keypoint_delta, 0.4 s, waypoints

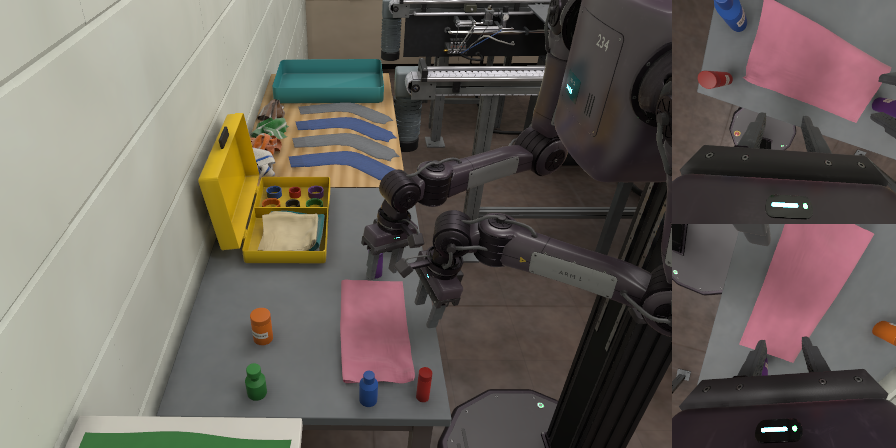R 91 787 910, -14 99 -2, -85 -13 -51, 50. L 172 787 783, -14 99 7, -28 -11 96, 51. Base. Camera 905, -1 59 81, 100 2 0

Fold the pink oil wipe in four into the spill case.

R485499489512498508511504492 L495498507529504503490499497 B500500500
